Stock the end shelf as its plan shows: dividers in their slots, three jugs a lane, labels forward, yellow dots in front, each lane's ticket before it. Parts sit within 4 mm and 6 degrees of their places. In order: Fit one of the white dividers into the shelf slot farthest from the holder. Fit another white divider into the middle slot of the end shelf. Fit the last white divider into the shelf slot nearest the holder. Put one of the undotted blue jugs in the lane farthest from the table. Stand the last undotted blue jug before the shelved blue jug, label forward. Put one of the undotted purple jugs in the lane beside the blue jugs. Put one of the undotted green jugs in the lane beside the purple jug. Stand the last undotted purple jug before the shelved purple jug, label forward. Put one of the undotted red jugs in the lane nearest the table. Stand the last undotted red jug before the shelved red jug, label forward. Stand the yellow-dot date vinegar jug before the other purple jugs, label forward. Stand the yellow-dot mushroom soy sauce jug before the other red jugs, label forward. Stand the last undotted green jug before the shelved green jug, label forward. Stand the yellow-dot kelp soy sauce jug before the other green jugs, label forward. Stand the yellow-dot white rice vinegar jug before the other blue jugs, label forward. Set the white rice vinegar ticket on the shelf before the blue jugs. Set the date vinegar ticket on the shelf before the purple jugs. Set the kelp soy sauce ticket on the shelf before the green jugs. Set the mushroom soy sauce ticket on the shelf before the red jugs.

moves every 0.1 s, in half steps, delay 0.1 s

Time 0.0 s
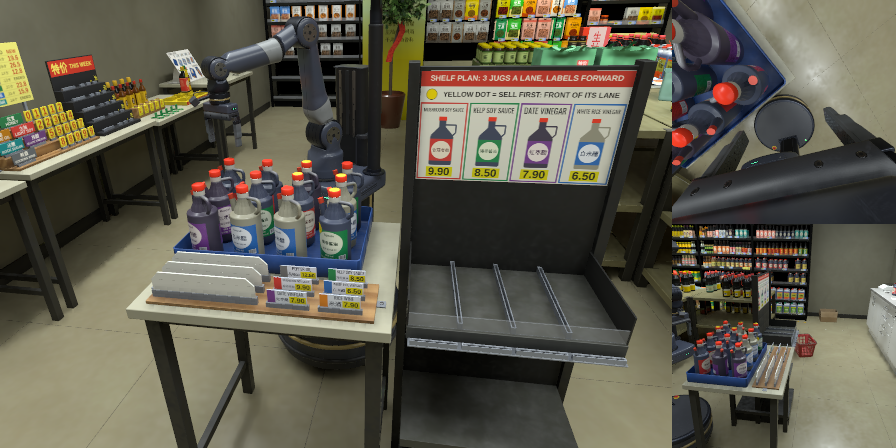C526 R409598609500600500416500554110e473518660

hold
R500494500
R500484500e500484500
R502470501e500466500
R500456503e500456500
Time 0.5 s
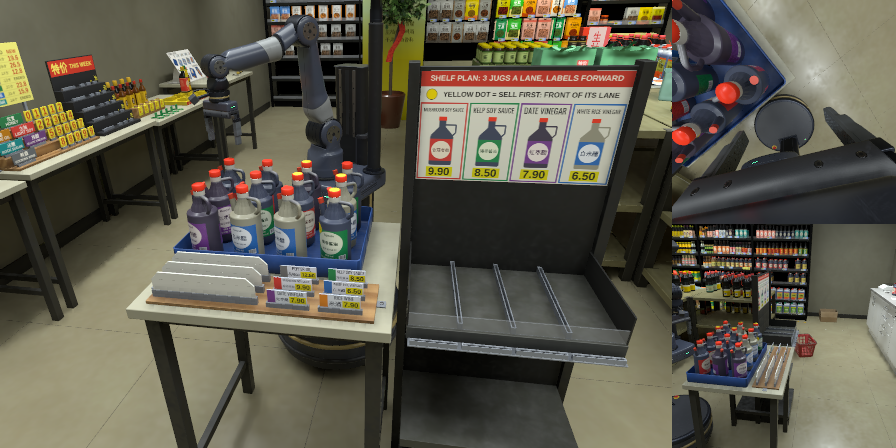C526 R409594609500600500416500554110e473514660

R499446502e502456501
R500450500e502458501
R502454501e502458501
R502458501e500458500
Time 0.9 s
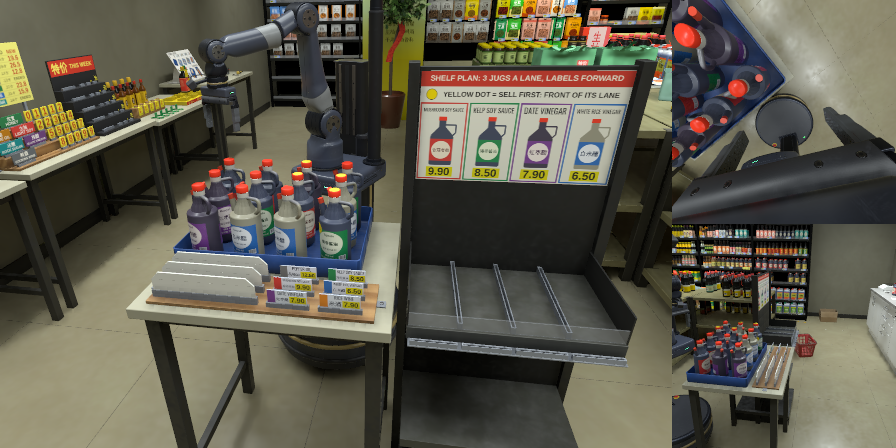C526 R409583609500600500416500554110e474505660

R499458502e500458500
R499460502e498458499
R499458502e500458500
R500460500e500460500
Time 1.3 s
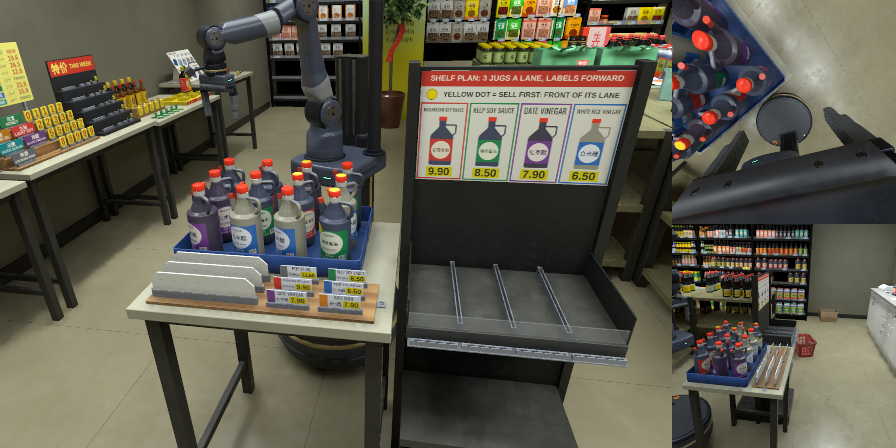C526 R409574609500600500416500554110e473495660

R500466500e498460499
R502482501e498468499
hold
hold
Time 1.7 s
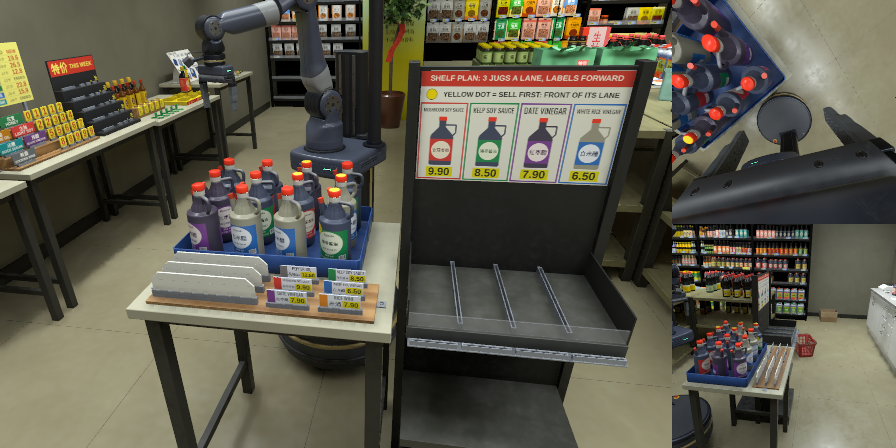C526 R409570609500600500416500554110e473489660

hold
hold
hold
B500498501
B500494505
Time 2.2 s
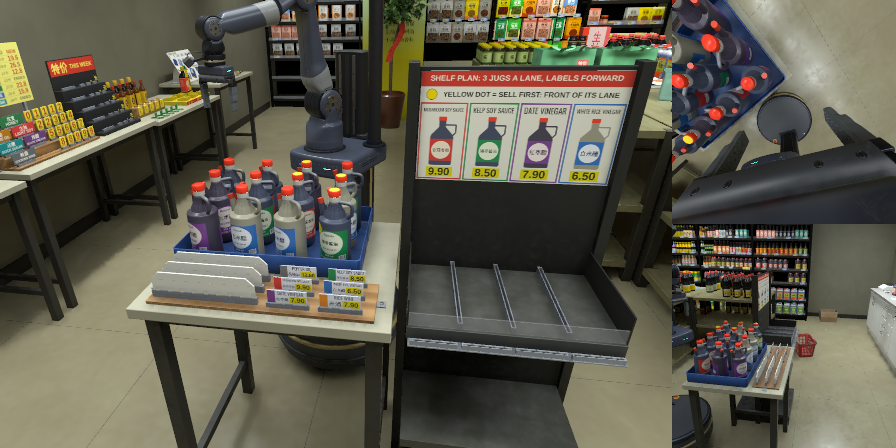C526 R409569609500600500416500554110e473489660

B501487511
B502479517
B503471523
B503465528
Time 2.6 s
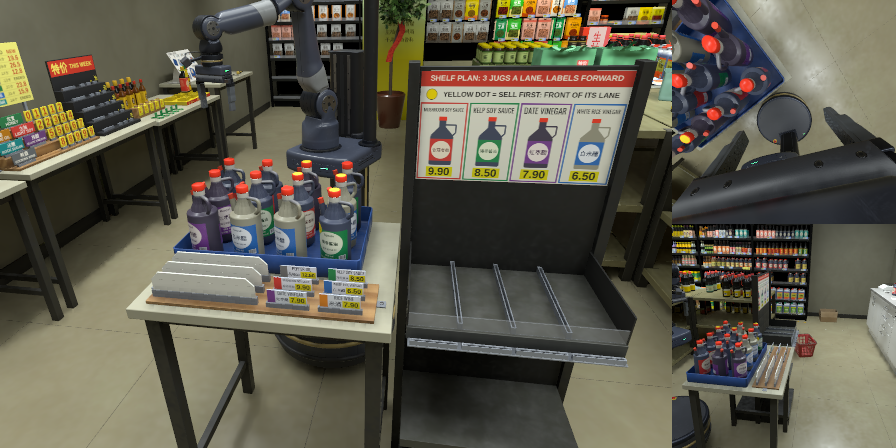C526 R406569609500600500414500550110e467489663

B504459534
B505454538
B506448543
B506443547
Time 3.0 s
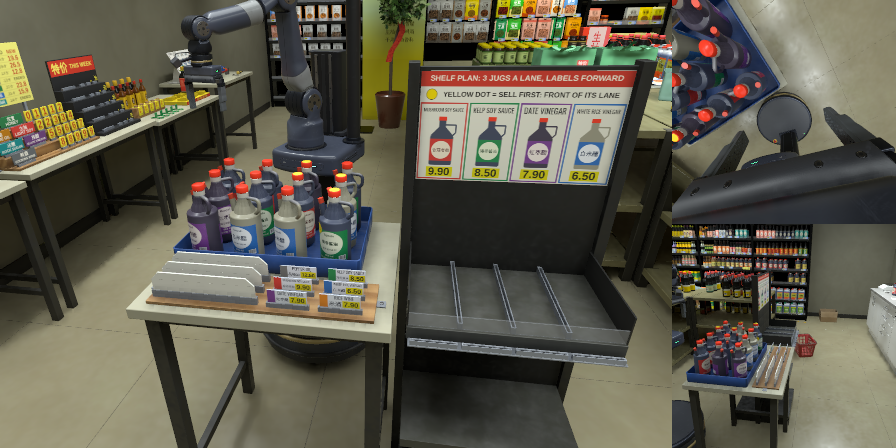C526 R397569607500600500408500540110e452489668

B507440550
B508437552
B508433555
B508430558
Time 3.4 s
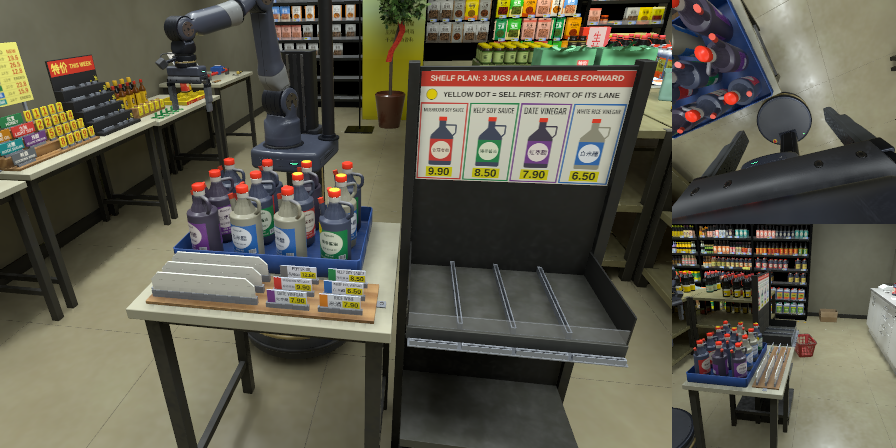C526 R385569604500600500403500525110e430489673

B509429559
B509429559
B509428559
B508429558
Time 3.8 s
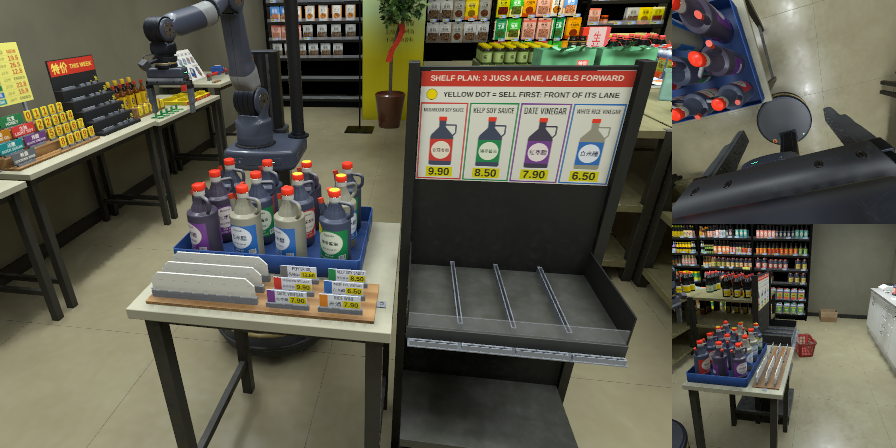C526 R373569598500600500400500507110e404489673

B508431557
B508434555
B508436553
B507440550
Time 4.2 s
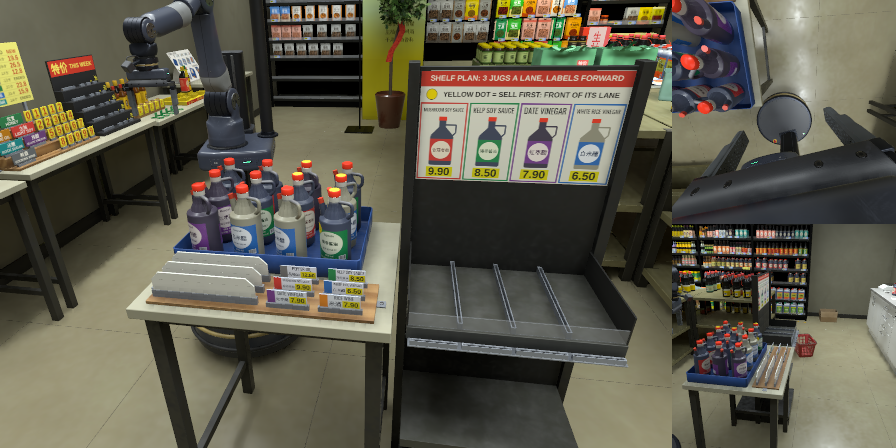C526 R362569591501600500400500490110e380489670

B507443547
B506448542
B505454538
B504459534
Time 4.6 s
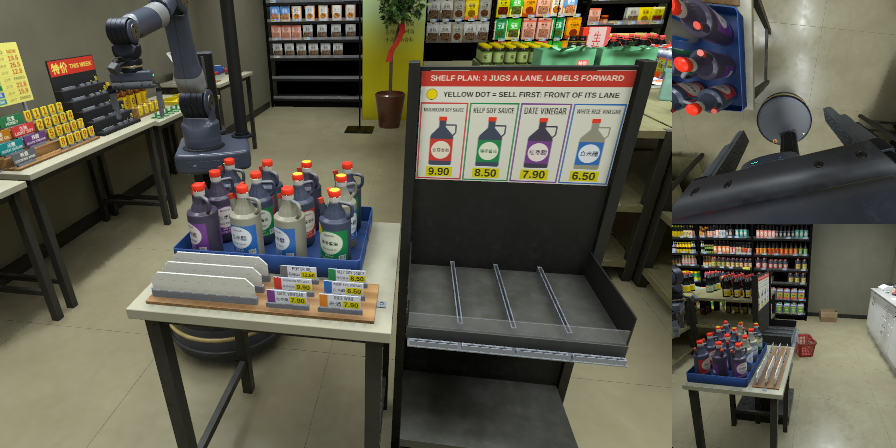C526 R354569583501600500403501477110e362489665

B503466528
B502473522
B502479518
B501486512
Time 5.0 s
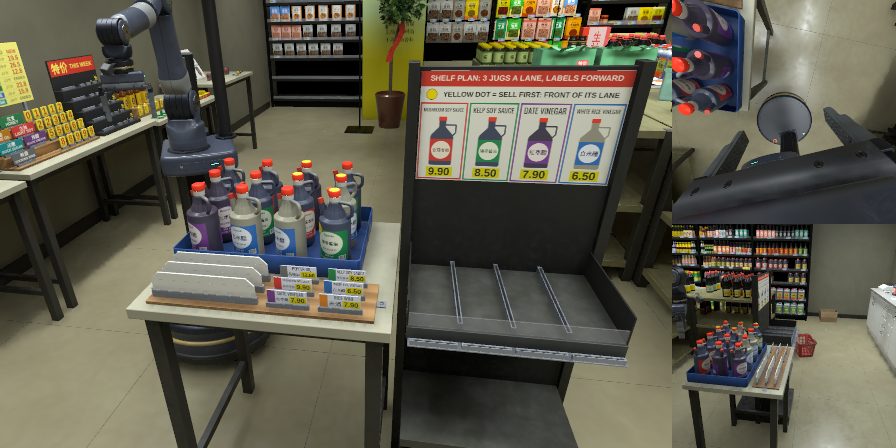C526 R351569579501600500405501470110e353489661

hold
B501497503
B503493506
B505486511
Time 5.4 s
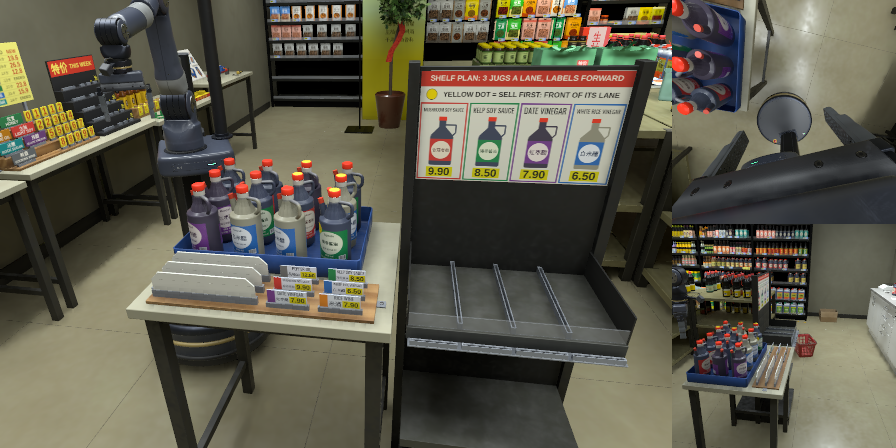C526 R351569578500600500405500468110e351489659

B508479517
B511472522
B513466527
R497500498 B515461532
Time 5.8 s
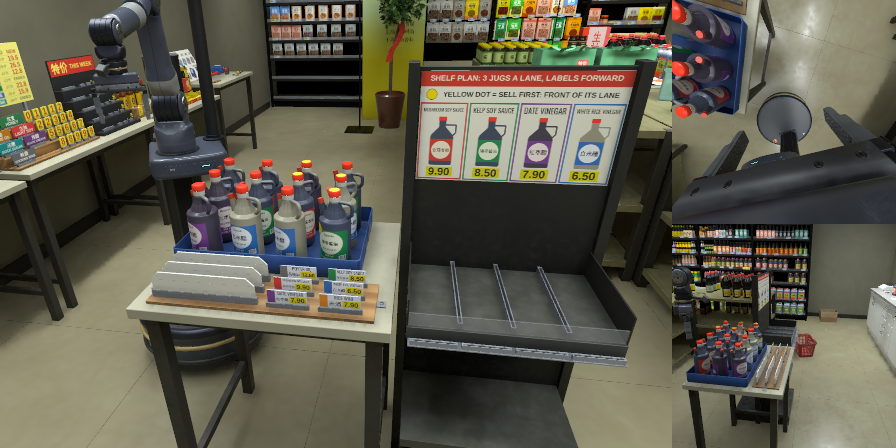C526 R349569570500600500407500463110e344489652

B518456537
B520452541
B522448544
B524443547
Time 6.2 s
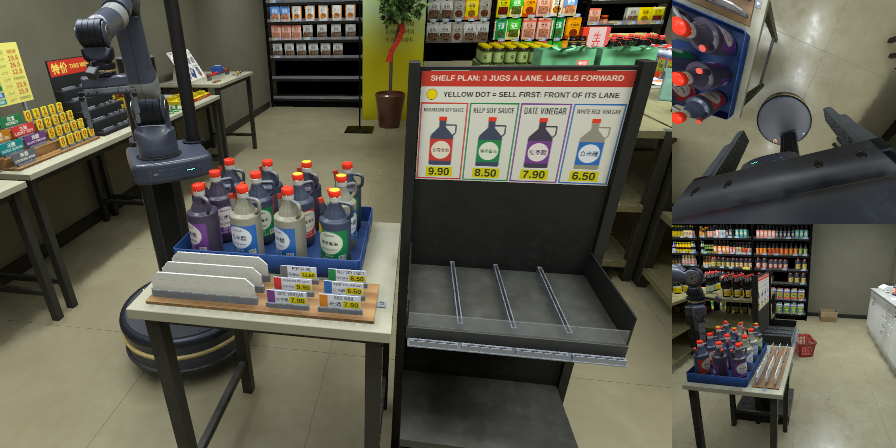C526 R347569557500600500413500451110e332489637

B525440550
B526437553
B527436554
B528435554
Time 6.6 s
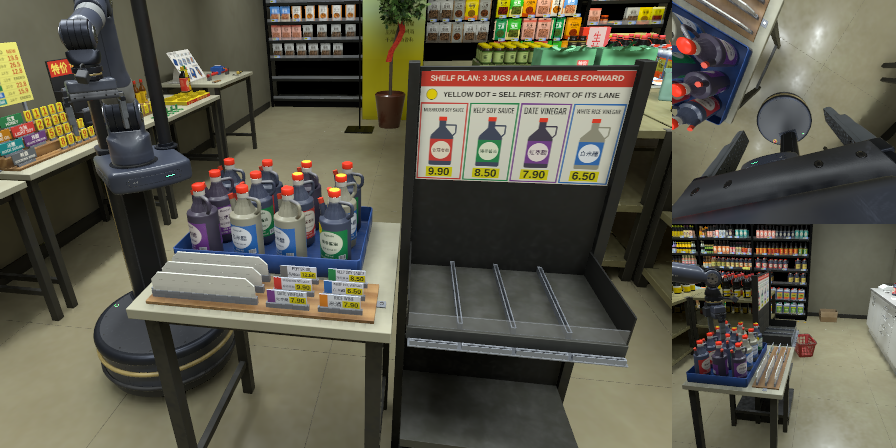C526 R347569539500600500421500438110e320489615

B529434555
B528434555
B528434556
B528435554
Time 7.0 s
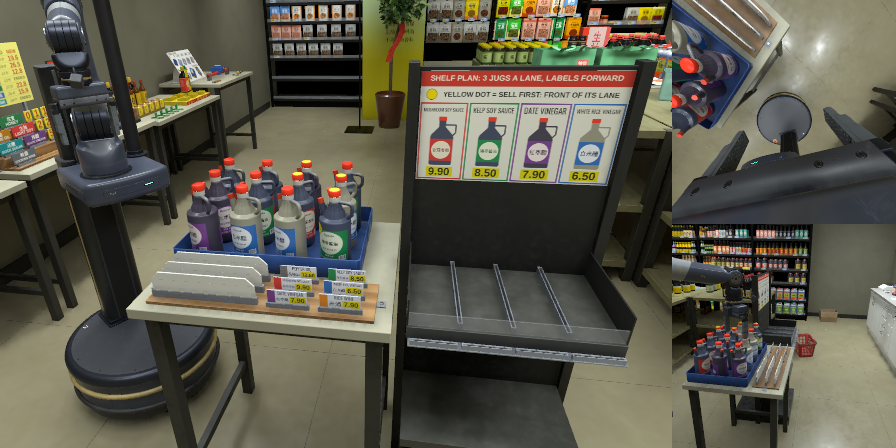C526 R350569519500600500433500426110e310489590

B527438552
B525440550
B523444548
B522447545
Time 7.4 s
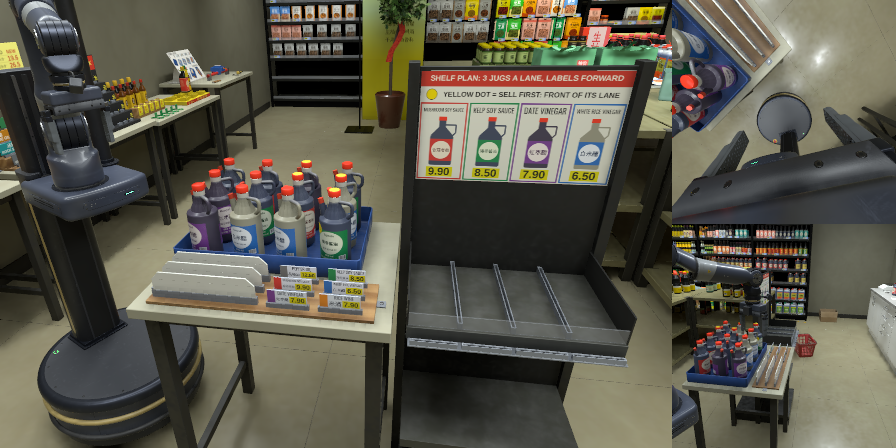C526 R356569502500600500445501417110e306489567

B520451541
B518457535
B515462531
B513467528
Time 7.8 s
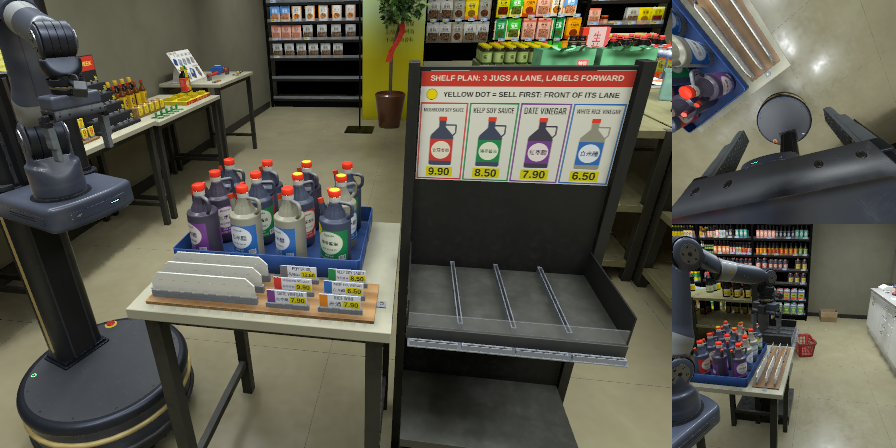C526 R362569489500600500456501410110e305489549

B511473523
B508479517
B505486511
B503492506
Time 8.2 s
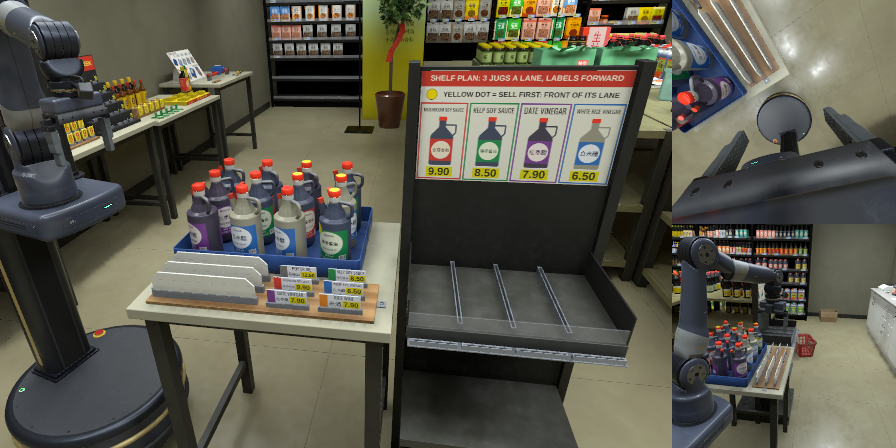C526 R365570485500600501460501409110e305489540

hold
hold
hold
B500498502
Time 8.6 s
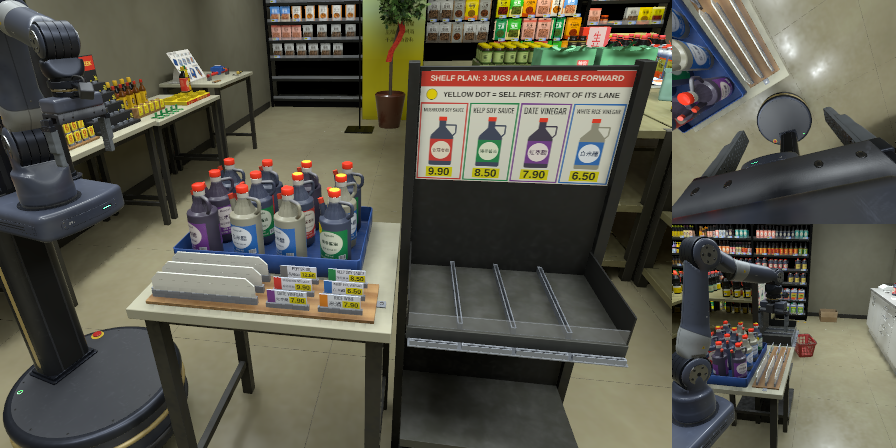C526 R365569485500600500460500408110e305489540

B501493505
B503485511
B505478517
B506471522
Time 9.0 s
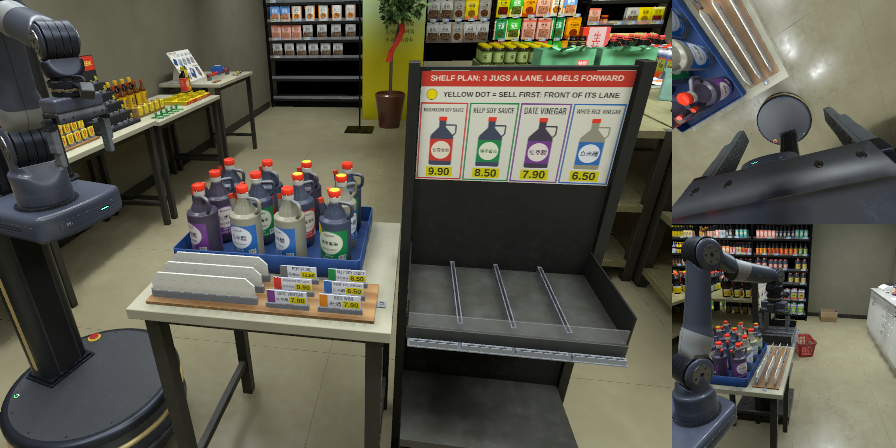C526 R366569482500600500463500407110e304489535

B508464528
B509457533
B510452537
B512446541
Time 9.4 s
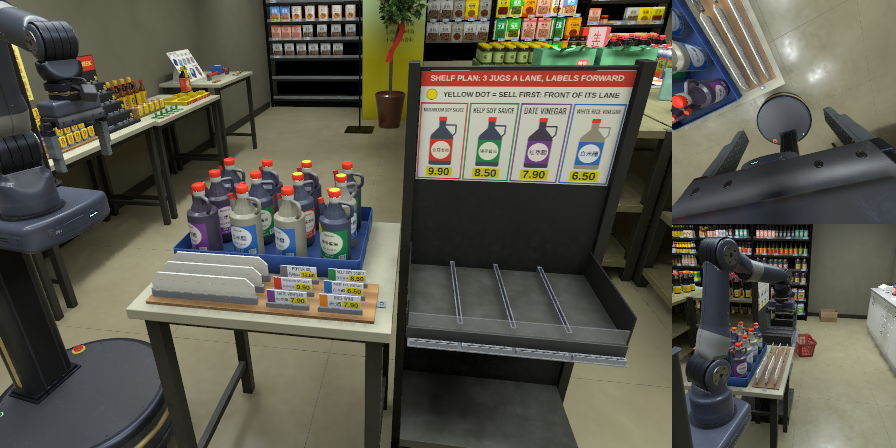C526 R370569473500600500472500404110e303489520

B514442545
B514439548
B515435551
B515433552
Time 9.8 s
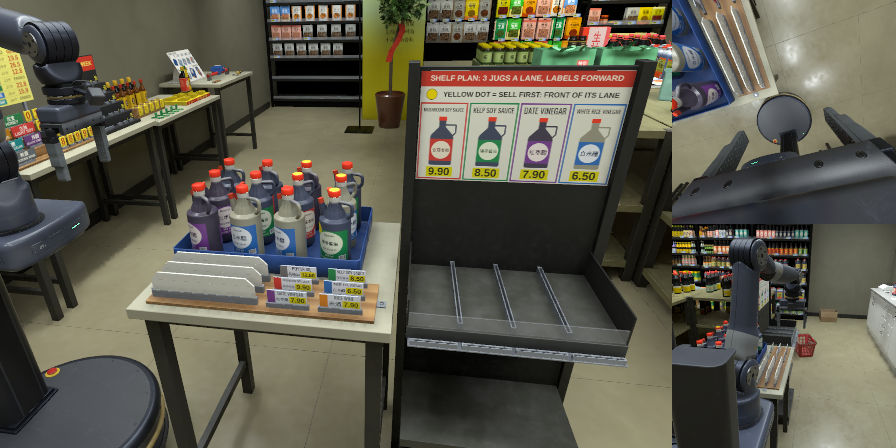C526 R377569461500600500486500401110e304489497

B516431553
B516431553
B517431554
B517431554
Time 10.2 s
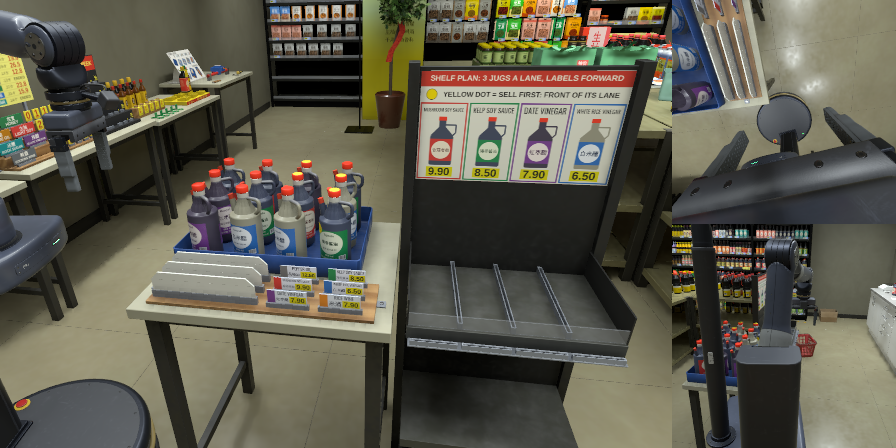C526 R387569448500600500502500400110e309489472

B516433552
B514436549
B514440547
B513444544
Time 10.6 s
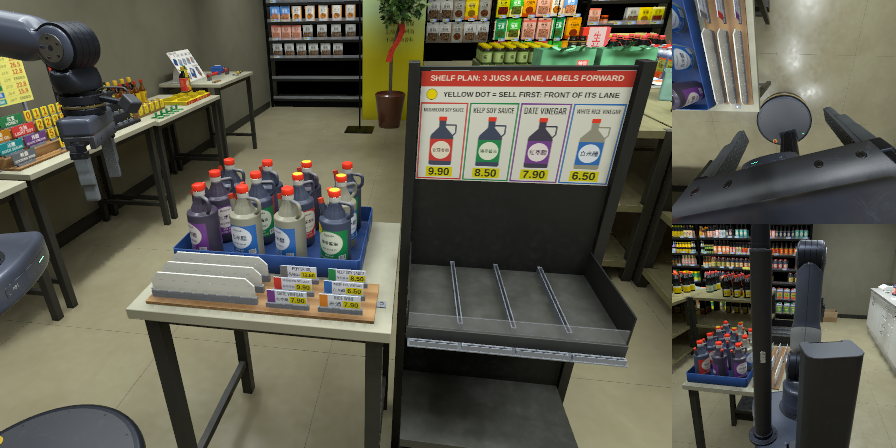C526 R398569437500600501517501402110e318489449

B512448540
B510454535
B508460531
B507467526
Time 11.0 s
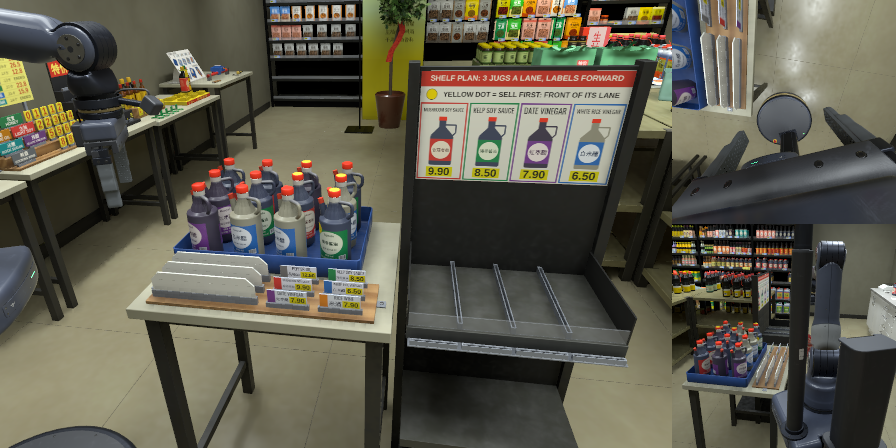C526 R408569430500600501528501404110e326489434

B506473521
B504480516
B502488510
B501495504
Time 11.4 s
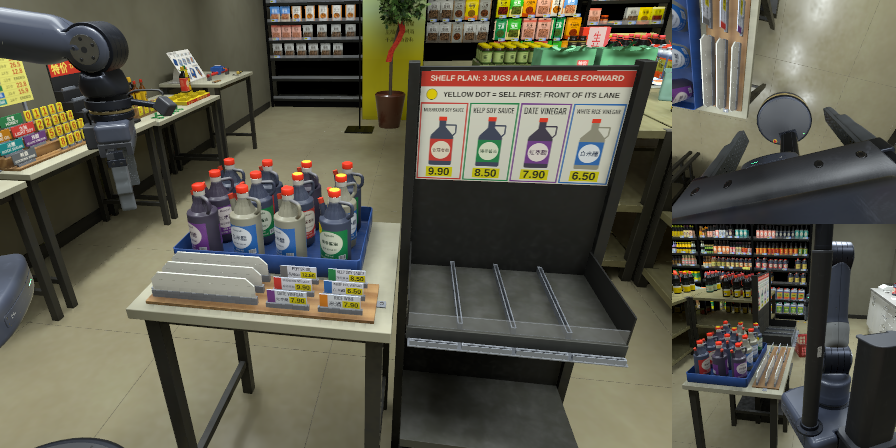C526 R412569428500600501533501406110e330489427

B501497502
B503494504
B505488508
B507483512
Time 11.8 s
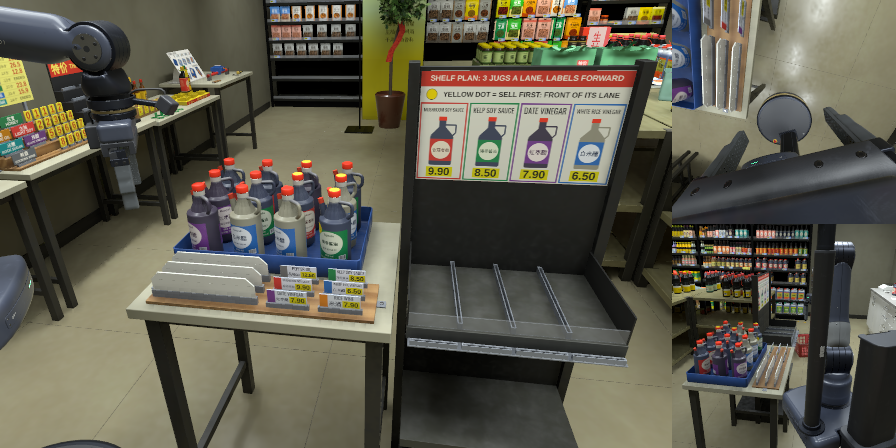C526 R414569428500600500534500406110e332489425

B509478516
B512474519
B514470522
B516466525
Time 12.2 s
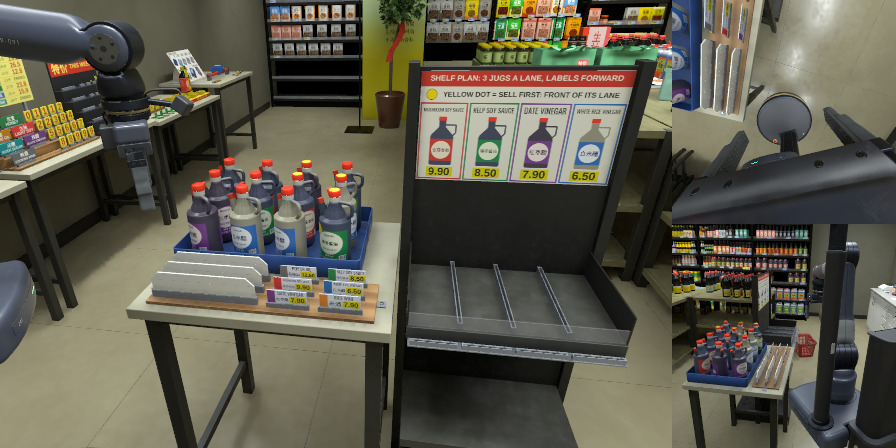C526 R422569426500600500540500408110e340489419

B517462529
B519458532
B521454534
B523451536
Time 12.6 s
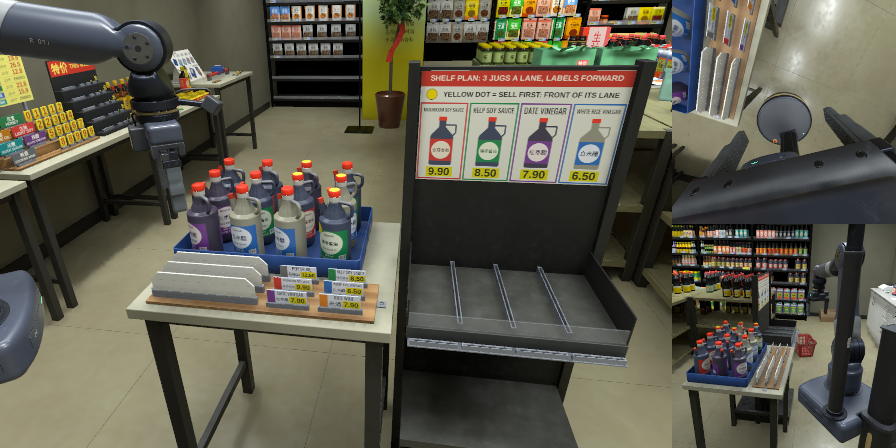C526 R435569423500600500548500412110e354489409

B525447539
B526445541
B527442543
B528440545
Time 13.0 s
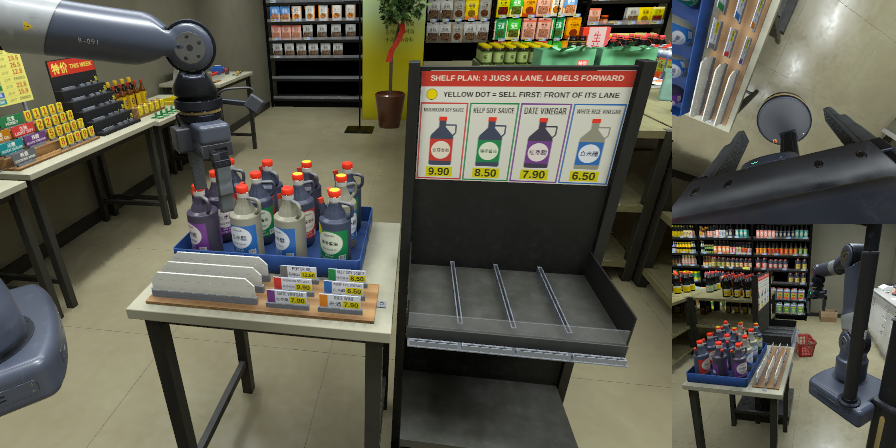C526 R452569422500600500559500419110e374489398

B530438547
B531436548
B531435548
B531434549
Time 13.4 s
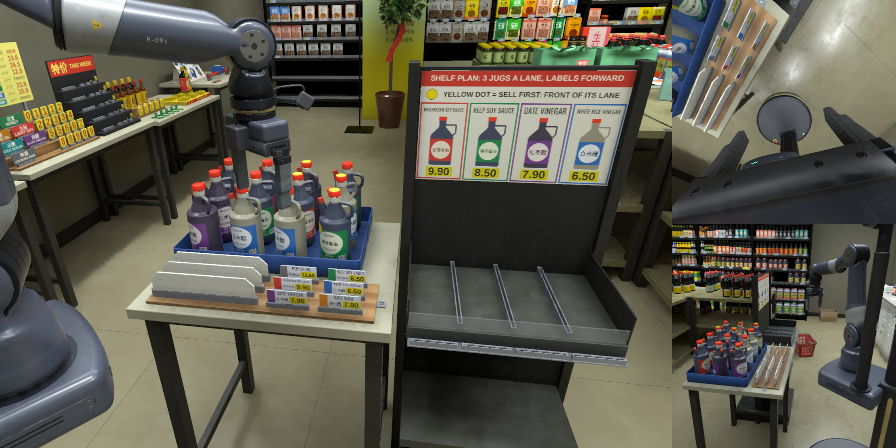C526 R473569423500600500570500428110e399489388

B532434550
B532433550
B533432550
B532434549
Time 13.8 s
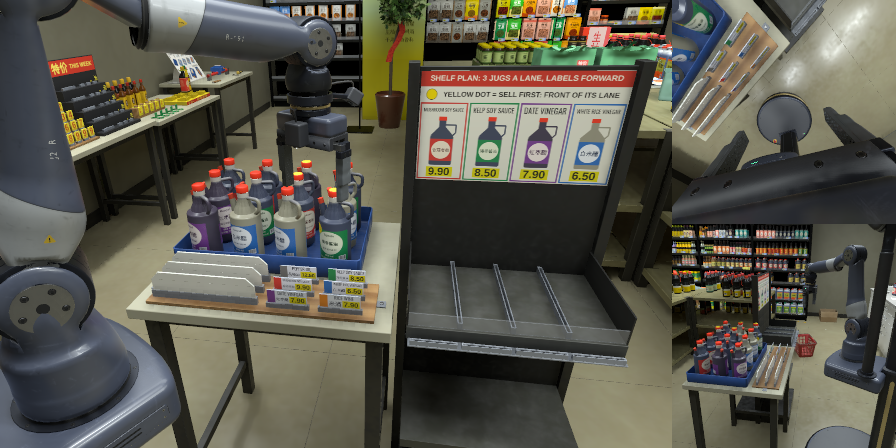C526 R494569428500600500580500440110e427489382

B532434550
B531435549
B530437547
B529439546
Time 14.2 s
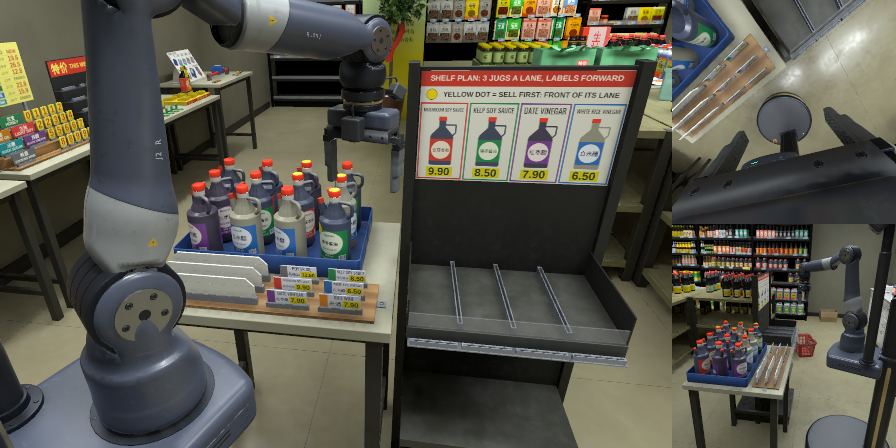C526 R514569436500600500588501452110e454489380

B528441544
B527442543
B526444541
B525448539
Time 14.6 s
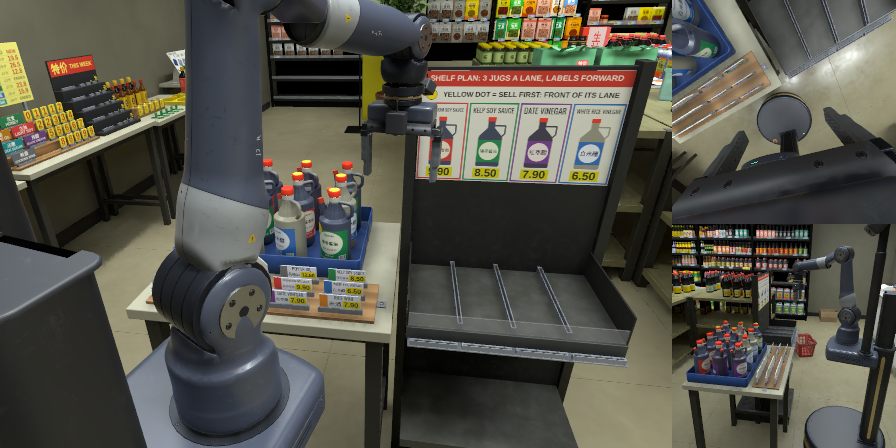C526 R531569445500600500593501464110e479489382

B523452536
B521454534
B519458531
B517462528
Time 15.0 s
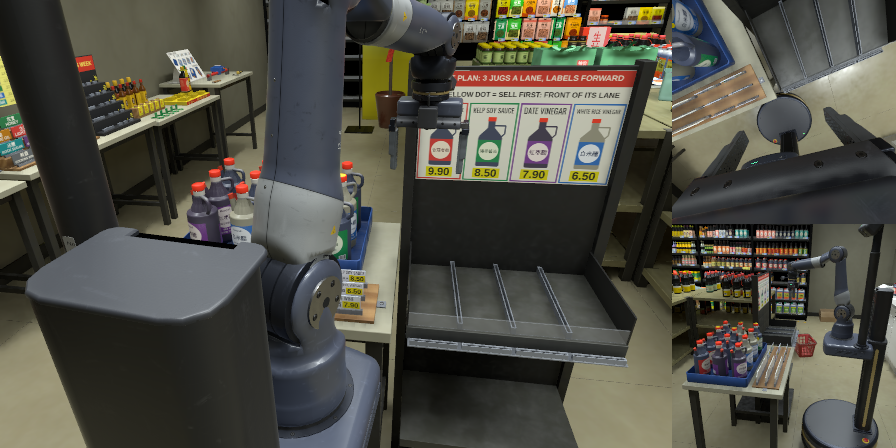C526 R543569453499600500597501474110e498489385

B515466525
B513471522
B511475519
B509479515
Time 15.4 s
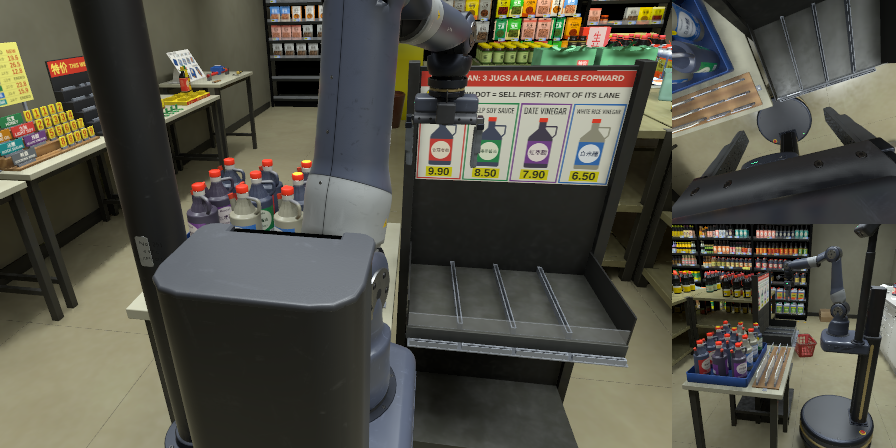C526 R550569460499600500598501481110e510489389

B507484511
B505489508
B503494505
hold
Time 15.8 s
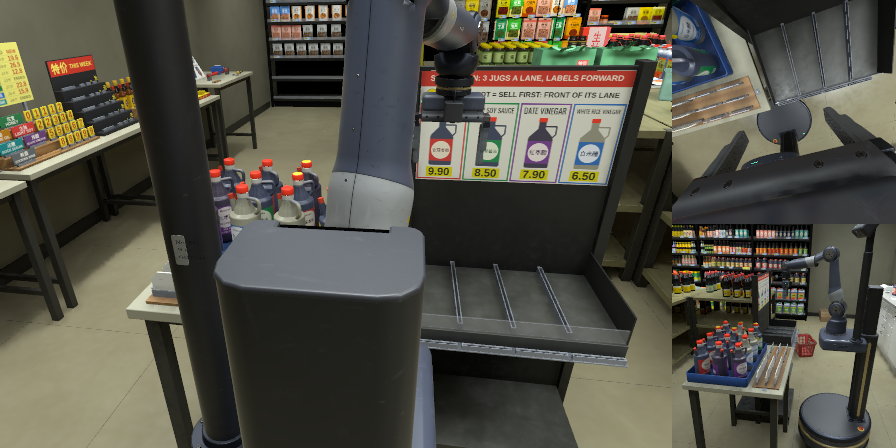C526 R553569463499600500599501484110e515489390

hold
hold
hold
hold
R472512502500494500460
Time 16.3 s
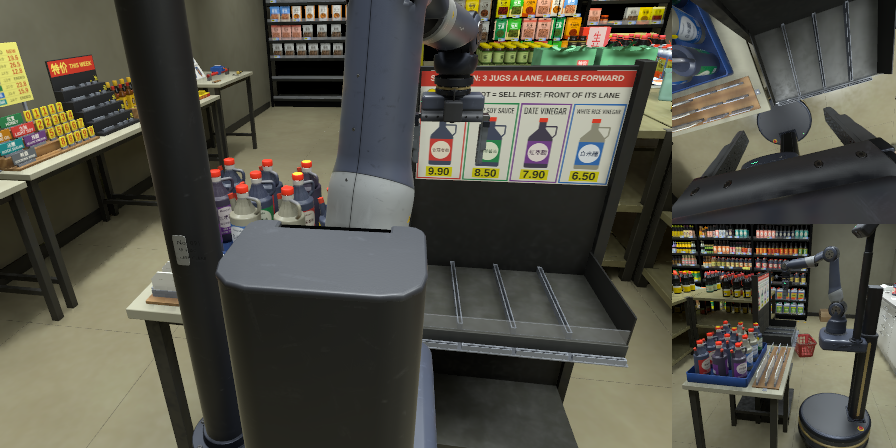C526 R553569463500600500599500484110e515489390

R440528504500486500460
R413542508500478500460
R394552510500472500460
R386556511500468500460
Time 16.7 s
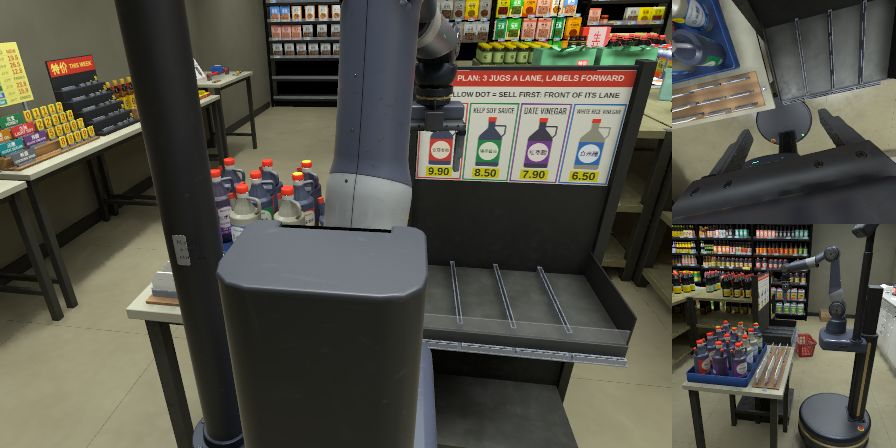C526 R539577464500600500600500496087e511489390

R384556510502464501460
R384556510502460501460
R383558509499458502466
R383558511499456502500
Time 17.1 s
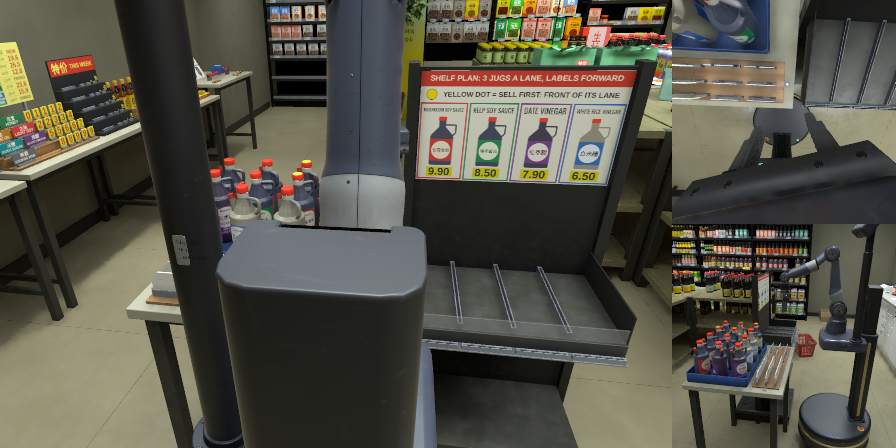C526 R513589466500600500597500524051e506490394

R383556511502456501500
R381558510502454501500
R384556510499454502500
R385556512499454502500
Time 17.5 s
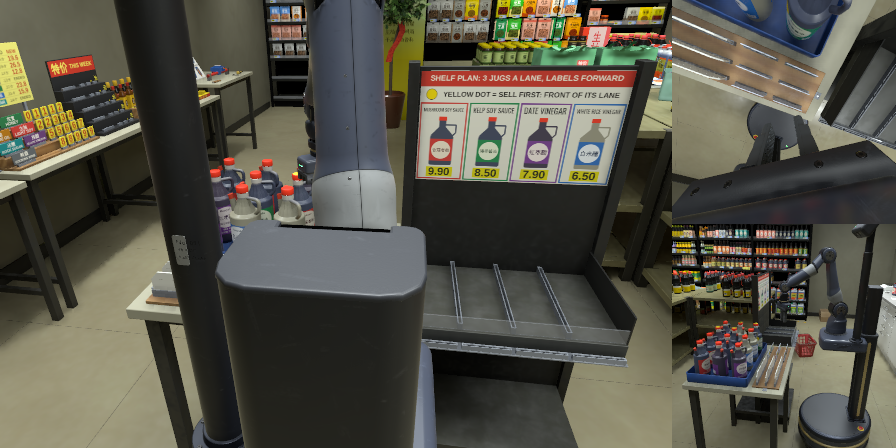C526 R487602469501600500584500554030e498493404

R385556512500454503500
R383558511502454501500
R383558511502456501500
R382558513500458503500
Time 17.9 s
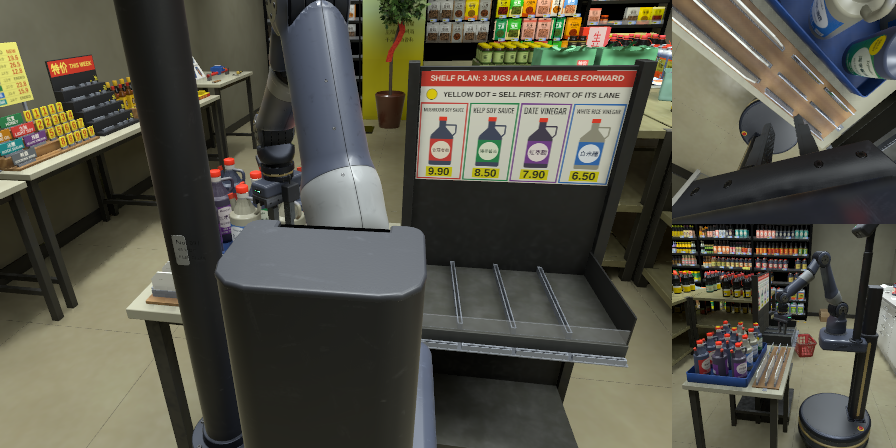C526 R462614471501600500561500579030e485500415

R383556514500458503500
R383556511500460500500
R387556512500466500500
R396552511500470503500
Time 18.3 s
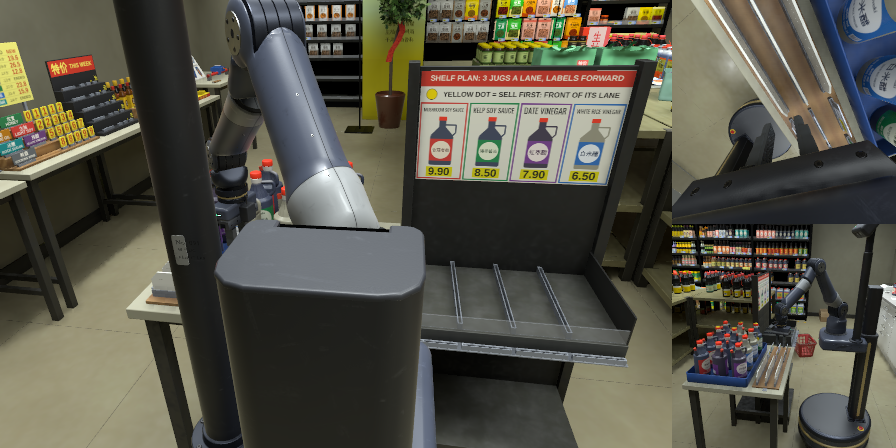C526 R436627474501600500535500594030e469512424

R411544510500476503500
R433532508502484501500
R452522505502490501500
R476510502
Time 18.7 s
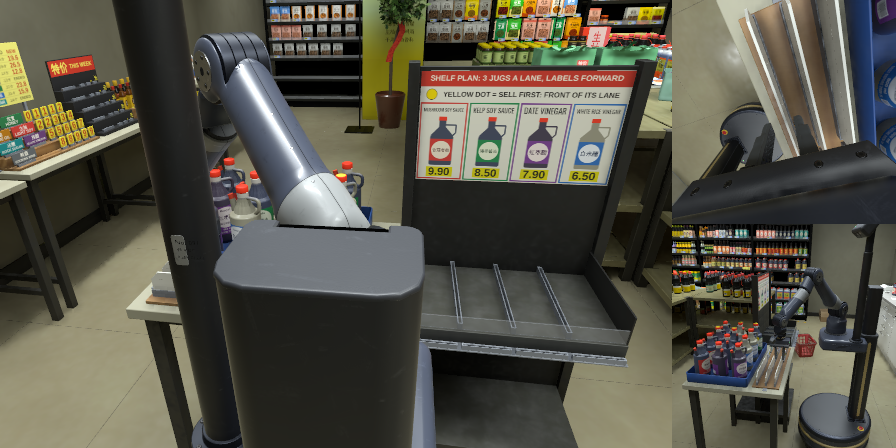C526 R418636476501600500519500598030e459522427

hold
hold
hold
hold
